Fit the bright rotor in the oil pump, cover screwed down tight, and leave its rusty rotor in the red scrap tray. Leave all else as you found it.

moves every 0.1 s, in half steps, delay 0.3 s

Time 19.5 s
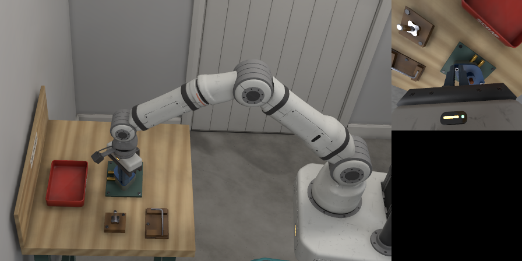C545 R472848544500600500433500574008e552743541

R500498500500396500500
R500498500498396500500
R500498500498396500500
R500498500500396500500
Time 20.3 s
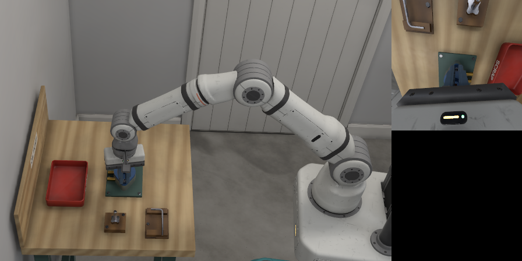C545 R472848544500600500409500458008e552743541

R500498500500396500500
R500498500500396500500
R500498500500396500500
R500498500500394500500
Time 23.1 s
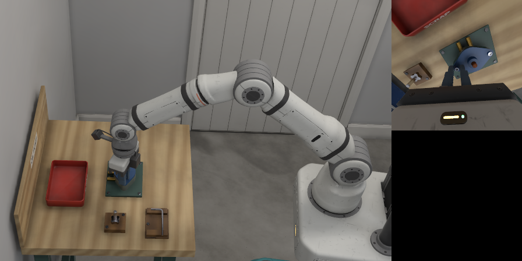C545 R472848544500600500536500593015e552743541

R502500500500610500500
R500500500500610500500
R500500500500610500500
R500500500500610500500
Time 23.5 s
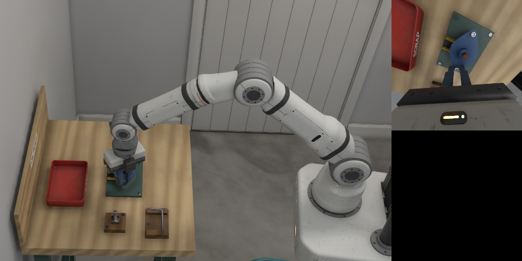C545 R472848544500600500590500543015e553743541

R500500500500610500500
R500498500500608500500
R500498500500608500500
R500498500500610500500
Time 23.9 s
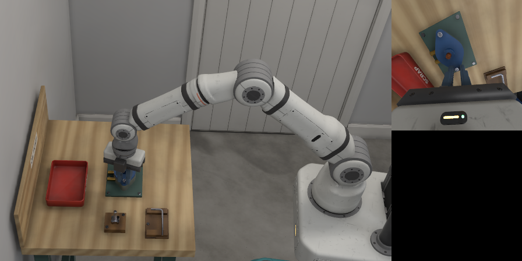C545 R472848544500600500594500465015e553743541

R500500500500610500500
R500500500500610500500
R502500500500610500500
R502500500500610500500
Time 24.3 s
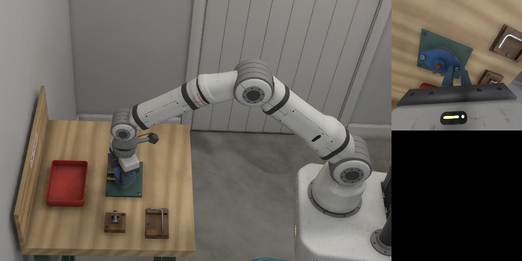C545 R472848544500600500539500408015e553743541

R500500500500608500500
R500500500500608500500
R500498500500610500500
R500498500500610500500
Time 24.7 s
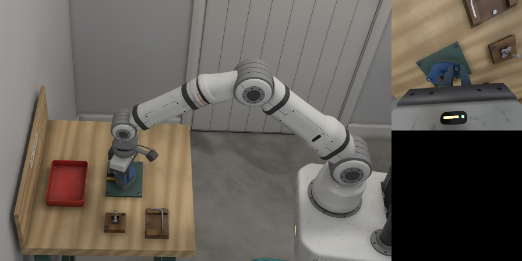C545 R472848544500600500461500408015e553743541

R500498500500610500500
R500500500500610500500
R500500500500608500500
R502500500500608500500
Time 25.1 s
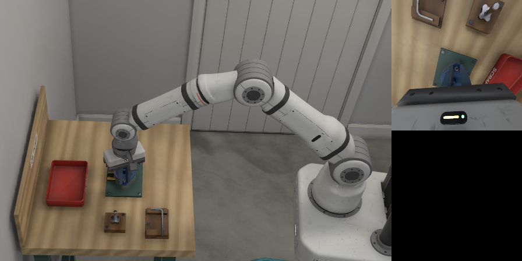C545 R472848544500600500407500464015e553743541

R502500500500610500500
R500500500502602500500
R500500500502564500500
R500500498500524500500
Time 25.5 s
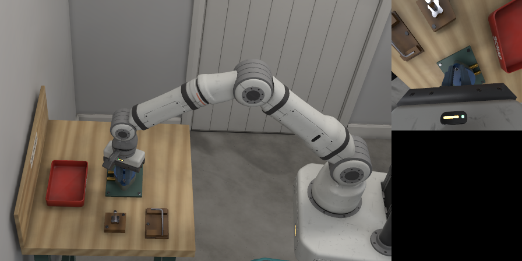C545 R472848544500600500409500542015e552743541

R500498500
R500498500500500500485
hold
hold
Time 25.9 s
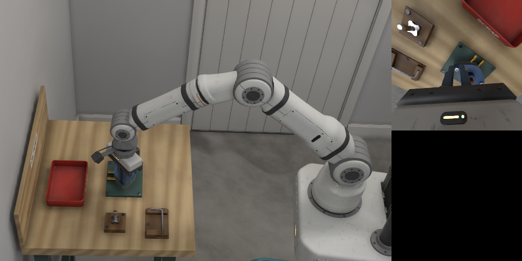C545 R472848544500600500433500574015e552743541

hold
hold
hold
R500500500500458500500
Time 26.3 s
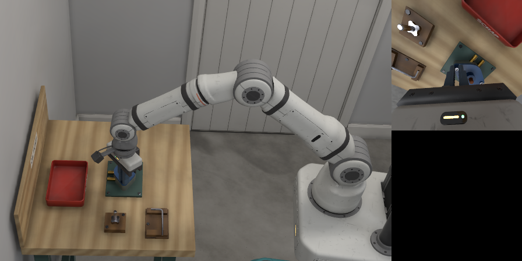C545 R472848544500600500433500574008e552743541

R500500500500414500500
R500500500498396500500
R500500500498396500500
R500500500500396500500
R500500500500396500500
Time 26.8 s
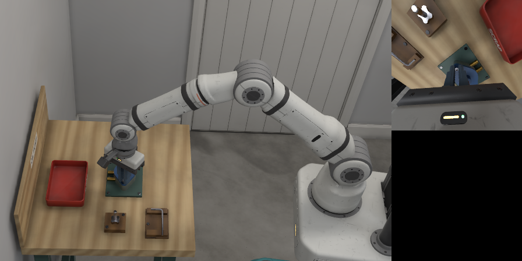C545 R472848544500600500409500542008e552743541

R500500500500396500500
R500500500500396500500
R500500500500394500500
R500500500498394500500
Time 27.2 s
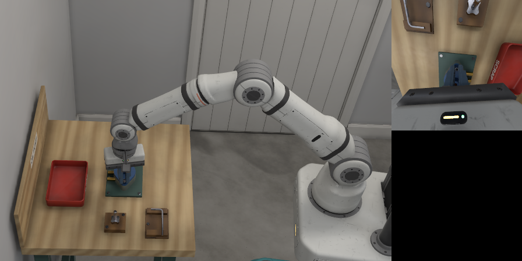C545 R472848544500600500406500467008e552743541

R500500500498396500500
R500500500500396500500
R500500500500396500500
R500500500500396500500
